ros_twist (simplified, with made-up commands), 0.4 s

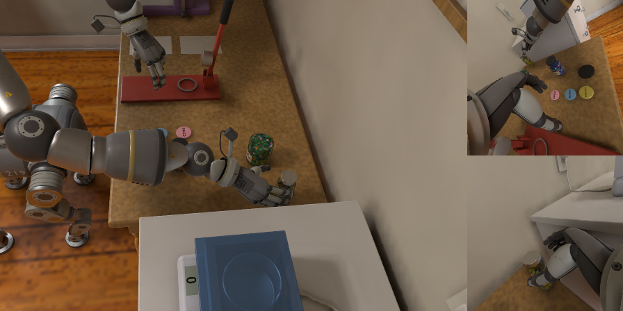R 816 -483 112, 78 38 -51, 45 -89 2, 69, tips 13 -2 105, 18 80 106, 3 80 106, -11 81 103, -23 80 90. L 529 -166 155, 0 0 -100, -60 80 0, 67, tips 13 1 104, 20 -79 105, 5 -79 105, -8 -34 56, -18 -33 50. Camera 588 -945 835, 15 59 -79, 99 -13 9

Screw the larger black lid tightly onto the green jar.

right_twist: {linear: {x: -0.110, y: 0.120, z: 0.008}, angular: {x: 0.10, y: -0.08, z: 0.97}}
right_gripper: {position: 0.078}
right_thumb: {thumb_x: 0.000, thumb_y: -0.004, thumb_z: -0.001}
right_index: {index_x: 0.000, index_y: 0.004, index_z: 0.000}
right_middle: {middle_x: 0.000, middle_y: 0.004, middle_z: 0.000}
right_ring: {ring_x: 0.000, ring_y: 0.004, ring_z: 0.000}
right_little: {little_x: 0.000, little_y: 0.003, little_z: -0.002}
left_twist: {linear: {x: -0.059, y: -0.242, z: -0.127}, angular: {x: 0.00, y: 0.00, z: 0.39}}
left_gripper: {position: 0.067}
left_thumb: {thumb_x: 0.000, thumb_y: 0.000, thumb_z: 0.000}
left_index: {index_x: 0.000, index_y: 0.000, index_z: 0.000}
left_middle: {middle_x: 0.000, middle_y: 0.000, middle_z: 0.000}
left_ring: {ring_x: 0.000, ring_y: 0.000, ring_z: 0.000}
left_little: {little_x: 0.000, little_y: 0.000, little_z: 0.000}
